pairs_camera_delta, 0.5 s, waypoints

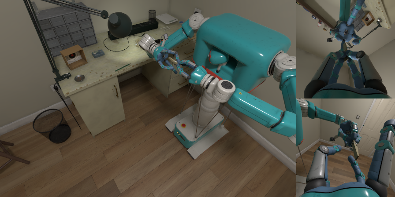R 125 -162 747, 63 64 -44, -72 70 0, 27, tips 0 -23 123, 96 0 109, 0 17 122, -92 0 112. L 142 -150 703, -71 -57 42, -5 63 77, 4, tips 0 9 124, 5 0 123, 0 -8 123, -6 0 123. Camera 1540, 1 -64 -77

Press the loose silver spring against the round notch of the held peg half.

R: position x=+4 y=+7 z=+28 rotation rx=-7.9 ry=+0.1 rz=-24.9 grip=+2 thumb thumb_x=+0 thumb_y=+2 thumb_z=+0 index index_x=+1 index_y=+0 index_z=-1 middle middle_x=+0 middle_y=+4 middle_z=+1 ring ring_x=-3 ring_y=+0 ring_z=-3 | L: position x=+10 y=+4 z=+35 rotation rx=+2.4 ry=-3.6 rz=-7.3 grip=-4 thumb thumb_x=+2 thumb_y=-19 thumb_z=-13 index index_x=-17 index_y=+0 index_z=-11 middle middle_x=+5 middle_y=+25 middle_z=-18 ring ring_x=+10 ring_y=+3 ring_z=-5
